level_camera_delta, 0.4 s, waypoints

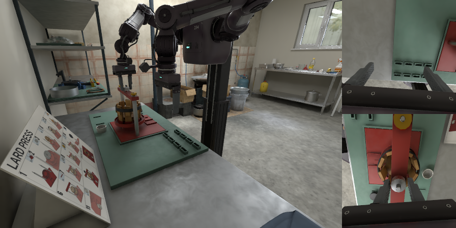R -248 180 864, 0 100 0, -77 0 -64, 38. L -15 186 572, 0 100 0, -51 0 86, 110. Base. Camera 451, 0 36 93, 100 0 0

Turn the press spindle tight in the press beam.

R500500500500428500462 L500500500500500500500 B500500500
